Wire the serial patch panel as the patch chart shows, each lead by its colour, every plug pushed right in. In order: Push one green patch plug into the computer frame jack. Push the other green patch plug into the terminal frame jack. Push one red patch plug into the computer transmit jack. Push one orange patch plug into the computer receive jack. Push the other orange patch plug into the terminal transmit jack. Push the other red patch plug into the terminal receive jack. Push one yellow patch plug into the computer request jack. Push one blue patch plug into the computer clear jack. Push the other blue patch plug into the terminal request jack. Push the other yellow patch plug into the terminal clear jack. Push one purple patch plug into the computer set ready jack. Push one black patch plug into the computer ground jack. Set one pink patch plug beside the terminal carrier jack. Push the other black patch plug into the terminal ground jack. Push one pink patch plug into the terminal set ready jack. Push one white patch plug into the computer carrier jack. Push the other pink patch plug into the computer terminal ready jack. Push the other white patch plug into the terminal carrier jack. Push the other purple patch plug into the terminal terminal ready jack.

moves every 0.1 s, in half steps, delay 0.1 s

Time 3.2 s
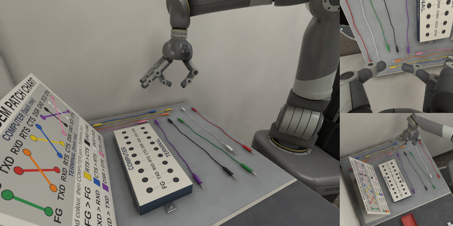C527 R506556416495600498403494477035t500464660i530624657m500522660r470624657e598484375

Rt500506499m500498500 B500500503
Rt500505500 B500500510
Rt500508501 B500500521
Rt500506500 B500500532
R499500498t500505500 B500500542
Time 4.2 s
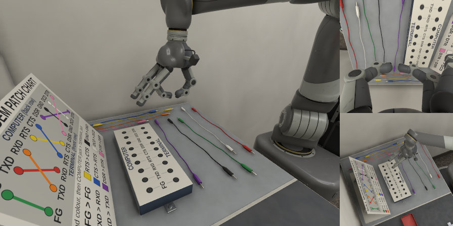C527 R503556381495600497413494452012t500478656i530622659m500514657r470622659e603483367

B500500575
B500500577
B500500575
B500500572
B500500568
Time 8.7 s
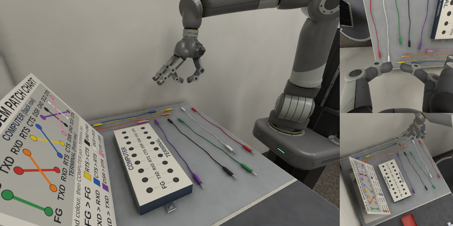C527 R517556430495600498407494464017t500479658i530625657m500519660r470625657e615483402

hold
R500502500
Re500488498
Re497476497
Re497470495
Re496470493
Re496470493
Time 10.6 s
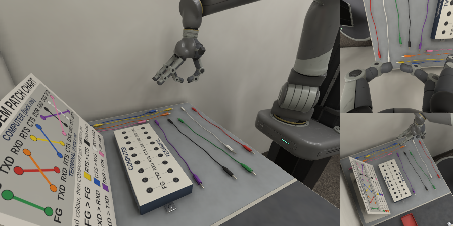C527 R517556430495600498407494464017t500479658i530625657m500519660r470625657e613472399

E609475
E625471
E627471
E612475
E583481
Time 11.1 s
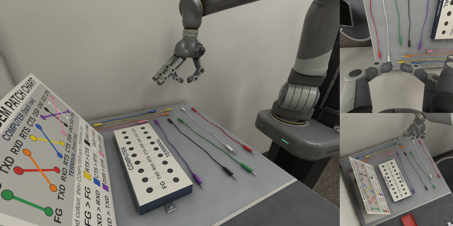C527 R517556430495600498407494464017t500479658i530625657m500519660r470625657e613472399

E548489
hold
hold
hold
hold
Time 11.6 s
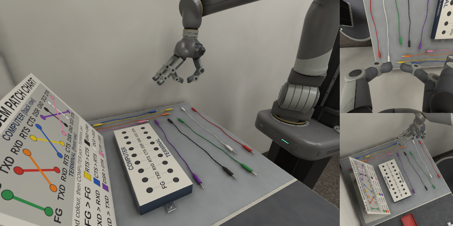C527 R517556430495600498407494464017t500479658i530625657m500519660r470625657e613472399

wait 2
R496508492500498500500
R493522482500494500500
R490550473500488500500
R486574468500482500500
R488588466500480500500
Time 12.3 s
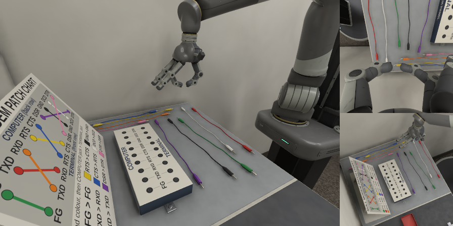C527 R516562426495600497409494459017t500479658i530625657m500519660r470625657e611473397

R488588469502482501500e468516469
R493570480500486503500e474514474
R497548490499492502500
R500524497499496502500
hold
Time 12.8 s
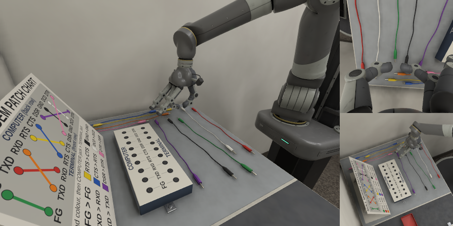C527 R513581419496600497415495447017t500479658i530625657m500519660r470625657e603478390

hold
hold
hold
hold
R504518495
R507538490
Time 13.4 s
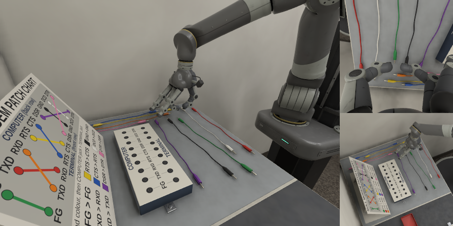C527 R513583419495600497416494446017t500479658i530625657m500519660r470625657e603478390

R508554489
R507558490
R505544494
R502526497
R501516498
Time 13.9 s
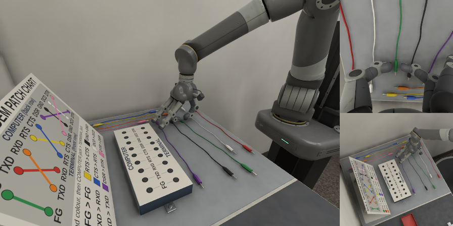C527 R515596417495600497416495446017t500479658i530625657m500519660r470625657e599480387

R500514500
hold
R498506499
hold
Rt500499502
Rt500504501m500496500
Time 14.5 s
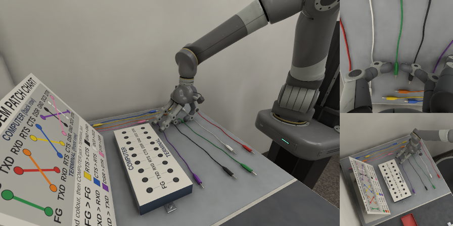C527 R515598417495600497416494446017t500479657i530625657m500519660r470625657e598481386

R498502499t500505501m500495500e501502496
R498498499t500504501e504502495
R498498499t500504501m500495500
Rt500503500m500495500
Rt500503500m500495500
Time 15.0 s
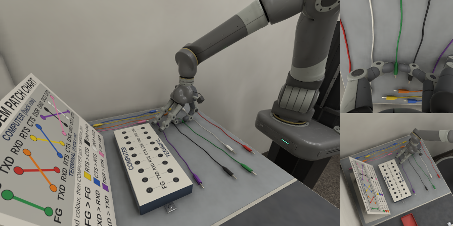C527 R515598416495600497416494446007t500483658i530625657m500514660r470625657e598481386

Rt500500499m500498499
Rt500501498i500497502m500496497r500497502
Ri500495504r500495504
Rt500504498i500493506m500495497r500493506
Ri500492506m500496498r500492506
Rt500503499i500492506m500496499r500492506
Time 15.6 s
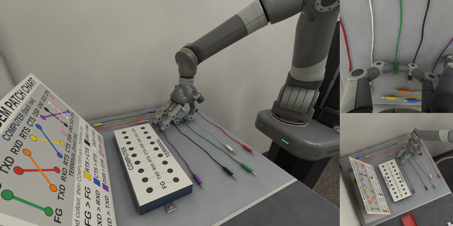C527 R515598416495600497416494446005t500483657i530621660m500512659r470621660e598481386

hold
R500500500i500496503r500496503
R499490502i500499501r500499501
R496478505i500501500m500495498r500501500
R487456518500502500500t500503499
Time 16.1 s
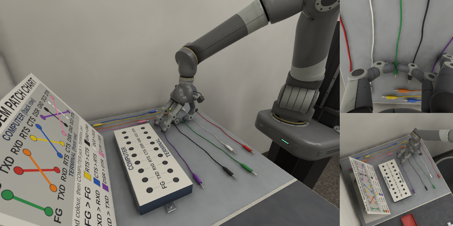C527 R515597417495600497416494446004t500484657i530612666m500512660r470612667e599481386

R475438531500506500500i500500499m500494497
R460426548500512500500t500504498i500502499m500493497r500502499
R448422558500520500500t500505498i500501499m500492496r500502498e464514506
R436422555500526500500i500497502e446524500
R427430539498530499500t500506497i500496502m500491495r500501499
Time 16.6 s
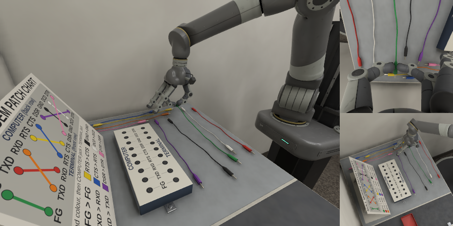C527 R506580427494600497411494454004t500484658i530615665m500511660r470615665e596481390

R421454492492532497500t500507497i500496503m500490495
R422480443486532495500t500507496i500496503m500489494r500503498
R440498409478530494500t500508496i500495503
R459504393471530496500i500496502m500487493r500502498e472526484
R477504389466530500500e494512481
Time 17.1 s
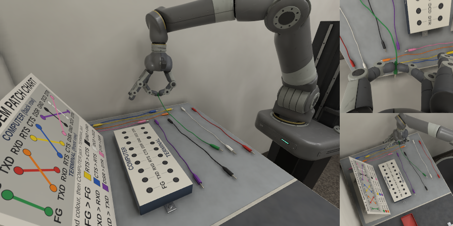C527 R487569420497599488402495483003t500484658i530609669m500511660r470613667e579491389

R489506383463528500500t500509495i500497502m500486492r500499501e507502483
R498504384460522501500i500496502m500485491r500495503e515494486
R500502384459518502500t500510494i500495503r500493504e518490489
R503504384459510502500i500495502m500484490r500495503e516492492
R506504386458502504500i500496502m500483489r500494503e511494495
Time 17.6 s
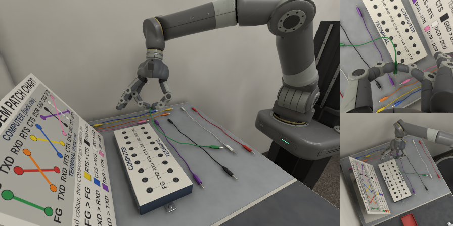C527 R483570388492590457400495509003t500485658i530603672m500511660r470609669e580492384

R506506386458500504500t500511493i500496502r500493504e509498494
R509506385459500502500i500497502m500482488r500492504e506500492
R510506384459500502500t500512493i500497502m500481488r500492504e504504488
R510508384460500503500e502506484
R510512384463500503500i500497501r500495502e499510477
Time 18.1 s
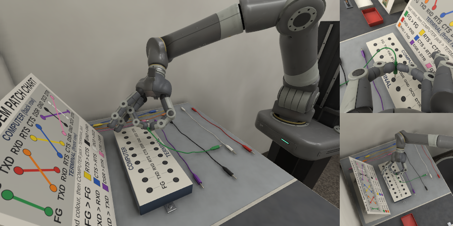C527 R485570355489567426401497511003t500485658i530598675m500511660r470600674e582492381

R512516385466502502500e497516473
R512520385470502503500e498520469
R510524394476500502500e498522466
R509528420486500502500e495522469
R506528450494502501500
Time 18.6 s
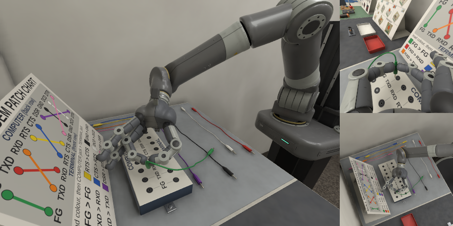C527 R487574324488543410401498512003t500485658i530595676m500511660r470595676e581497374

R505518476
hold
hold
R500500500
hold
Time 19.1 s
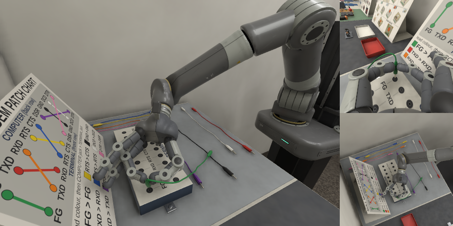C527 R488578317487541409401498513003t500485658i530595676m500511660r470595676e581499370

hold
hold
R502510501
R500520503t500510494i500499500m500484490
R499518502t500509495m500485491
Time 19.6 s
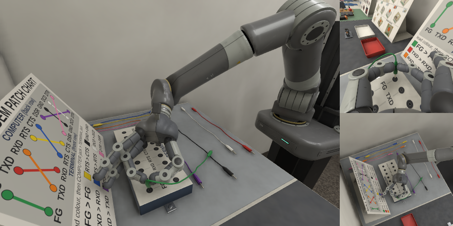C527 R488579317487541409401498513003t500485658i530595676m500511660r470595676e581499370

R498510499t500508495m500487492
R500506500
R500504503t500507496m500488493
R501502506m500489493
R501502508
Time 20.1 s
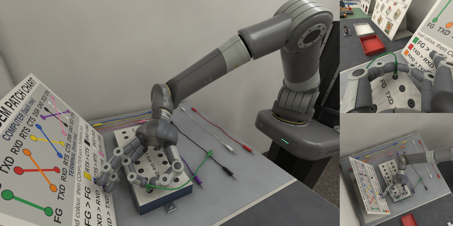C527 R488582317487540409401498513003t500485658i530594676m500511661r470595676e579500370

R501502508t500506496
R500500507
R499498509m500490494
R500500510
R500500510
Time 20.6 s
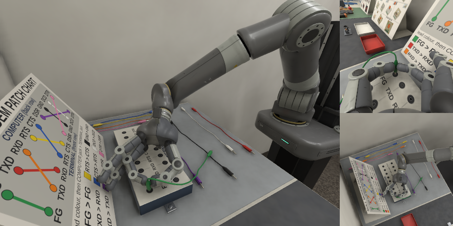C527 R488582319487541409401498513003t500485658i530594676m500511660r470595676e579500371

R500502510
R500502507
hold
hold
hold
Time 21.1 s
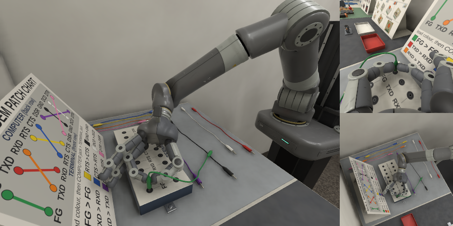C527 R488582321487540409401498513004t500484658i530594676m500511661r470595676e579500371

hold
hold
hold
R499500504t500509495i500503499m500486492r500502499
R501498506t500515490i500506498m500477483r500505498
R501498506t500522484i500505498m500467473r500504498
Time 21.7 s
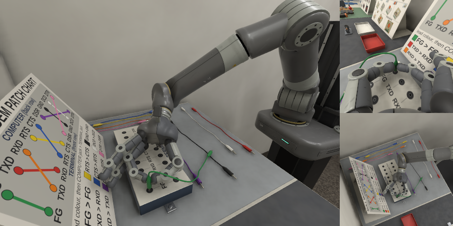C527 R488582321487540409401498513004t500484658i530594676m500511661r470595676e578500372

Rt500523484i500501500r500501500
Ri500498501m500466472r500498501
R500502503t500523483i500497502r500497502
R499504502i500497501
R498508503
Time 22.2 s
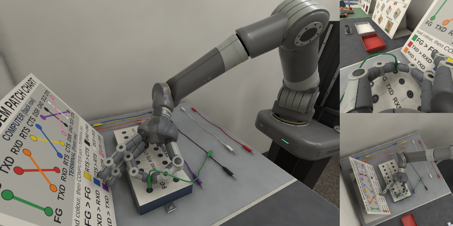C527 R488582321487540409401498513003t500485659i530597675m500512661r470597675e579500372

R499512504
R500516503
R499520502
R499518504
R499522502
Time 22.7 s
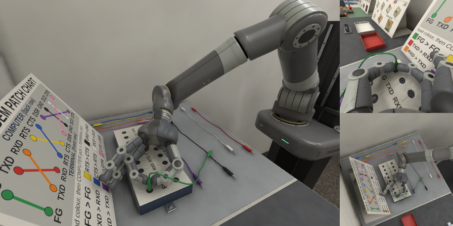C527 R488584321487540409401498513003t500485659i530595676m500512661r470596676e577501372

R499528502
R498522506
R498522506
R499522504
R501522506
hold
